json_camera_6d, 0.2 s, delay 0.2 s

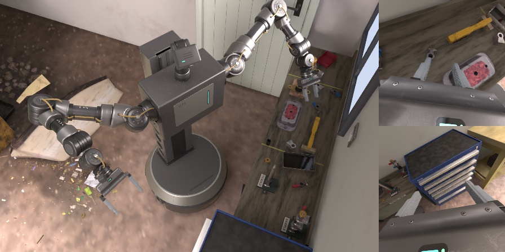R -234 284 1289, 66 75 11, -69 65 -33, 110. L 665 -158 1834, 29 90 32, -91 37 -21, 53. Base. Camera 1560, -4 -54 -84
{"right": {"position": [-0.234, 0.284, 1.289], "rotation": [0.318, -0.136, -0.938, -0.685, 0.651, -0.327], "gripper": 0.110}, "left": {"position": [0.665, -0.158, 1.834], "rotation": [0.302, 0.227, -0.926, -0.907, 0.366, -0.207], "gripper": 0.053}, "base": [0.000, 0.000, 0.000]}

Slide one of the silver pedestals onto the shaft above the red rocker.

{"right": {"position": [-0.234, 0.283, 1.289], "rotation": [0.318, -0.136, -0.938, -0.685, 0.651, -0.327], "gripper": 0.110}, "left": {"position": [0.716, -0.229, 1.886], "rotation": [0.411, 0.205, -0.888, -0.835, 0.476, -0.277], "gripper": 0.053}, "base": [0.000, 0.000, 0.000]}
